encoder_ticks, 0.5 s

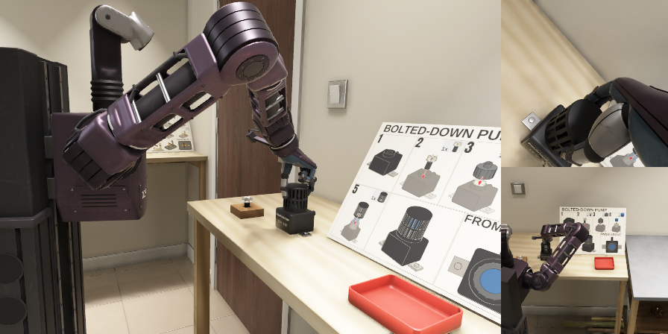R joints 131 28 -126 118 79 -44 71, 474 -15 943, 0 0 -100, 91 42 0, 52, tips 12 7 105, 19 71 106, 5 71 105, -8 34 52, -17 33 47. Torso joints 540. Base. Camera 223 -784 1128, 17 97 -16, 98 -17 3
3543,2366,613,3395,2945,1552,2861,52,12,7,105,19,71,106,5,71,105,-8,34,52,-17,33,47,540,0,0,2048

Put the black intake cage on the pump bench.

3586,2376,650,3361,3059,1520,2767,36,14,35,100,19,60,105,5,58,103,-8,34,49,-18,34,44,540,0,0,2048
